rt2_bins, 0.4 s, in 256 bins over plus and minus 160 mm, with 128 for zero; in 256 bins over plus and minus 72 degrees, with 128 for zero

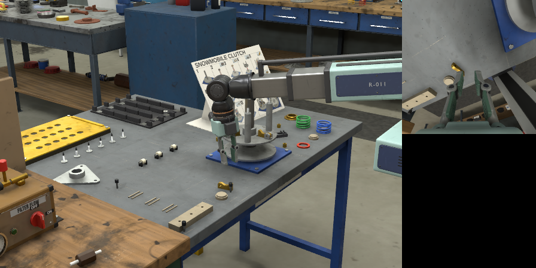R 606 222 89, -12 -3 -99, -44 -89 8, 23. Base. Camera -333 1516 795, 59 -72 -36, -78 -62 -2

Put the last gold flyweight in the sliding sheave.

0 126 148 116 136 133 174 193 128 128 128
